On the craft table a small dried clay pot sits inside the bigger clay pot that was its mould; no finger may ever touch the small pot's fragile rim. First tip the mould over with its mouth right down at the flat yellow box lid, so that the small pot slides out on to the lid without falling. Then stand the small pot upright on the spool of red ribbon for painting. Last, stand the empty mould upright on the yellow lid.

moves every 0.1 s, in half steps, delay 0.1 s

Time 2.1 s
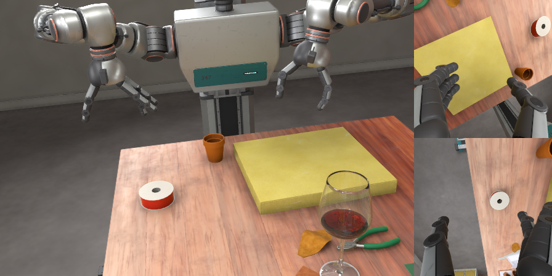C526 R431607513500600500600500505126t500424645i523603629m500574647r477603629e383562580 L551611522472595486410479539091t500556646i523447647m500447647r477447647e632567580

L462526526487530518500t500491500i500505500m500505500r500505500e521532506
L462526526487530518500t500498500i500501500m500501500r500501500
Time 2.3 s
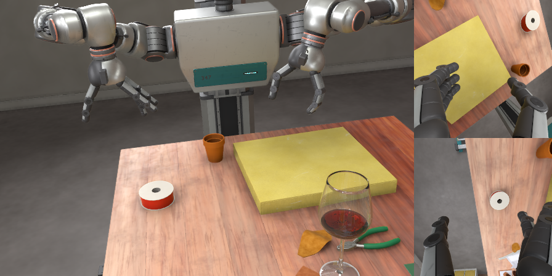C526 R431607513500600500600500505126t500424645i523603629m500574647r477603629e384562580 L546614525464592485417476549091t500557646i523448647m500448647r477448647e635570581

L462526528487528518500t500495500i500502500m500502500r500502500
L462526526487528518500t500501500i500498500m500498500r500498500
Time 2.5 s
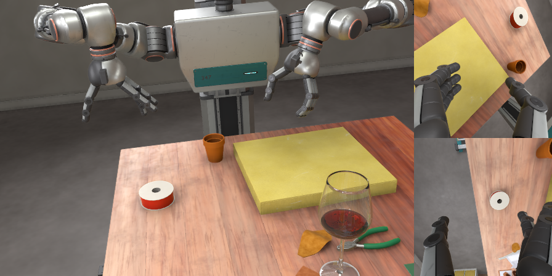C526 R431607513500600500600500505126t500424645i523603629m500574647r477603629e384562580 L542616528456589485425473560084t500552646i523450647m500450647r477450647e637574581

L462528526487530518500
L463528525487530518500
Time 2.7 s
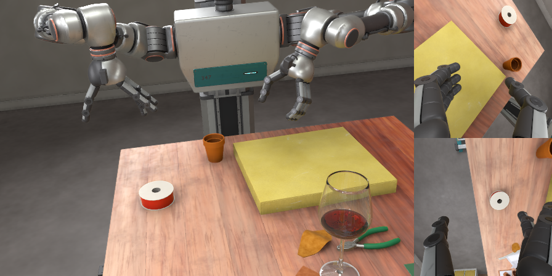C526 R431607513500600500600500505126t500424645i523603629m500574647r477603629e384562580 L537619531449585485433472569084t500552646i523450647m500450647r477450647e638578581

L464528523487528517500
L464530523487528517500
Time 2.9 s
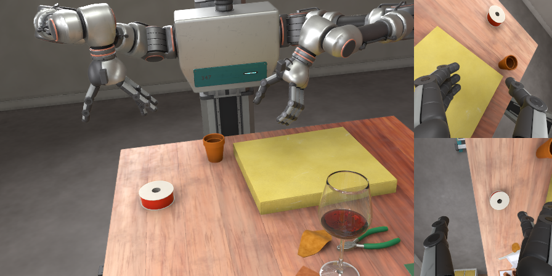C526 R431607513500600500600500505126t500424645i523603629m500574647r477603629e384562580 L533622533442580487444472578086t500553646i523449647m500449647r477449647e639583581

L464530523489530519500
L464530523489530519500
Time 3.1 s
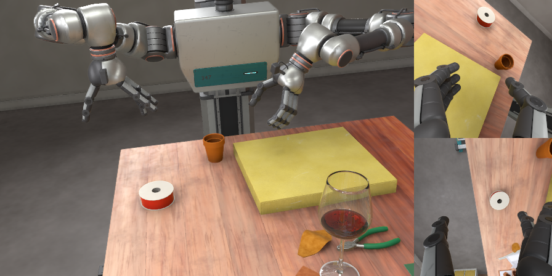C526 R431607513500600500600500505126t500424645i523603629m500574647r477603629e384562580 L529625536436576490454473585086t500553646i523449647m500449647r477449647e639588580

L464532521487528518500
L465532519487528518500e492548493
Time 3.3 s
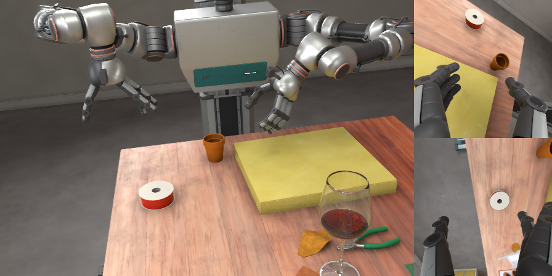C526 R431607513500600500600500505126t500424645i523603629m500574647r477603629e384562580 L525628539430571494466474590086t500553646i523449647m500449647r477449647e639595579

L467532520487528517500e491554495
L467534520487528517500e486558493
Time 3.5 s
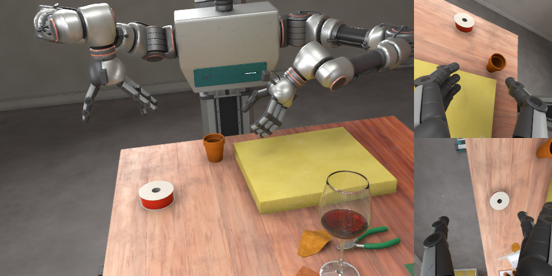C526 R431607513500600500600500505126t500424645i523603629m500574647r477603629e384562580 L521632541425566499478477595086t500553646i523449647m500449647r477449647e638600579

L468534518487530518500
L469534514487530518500
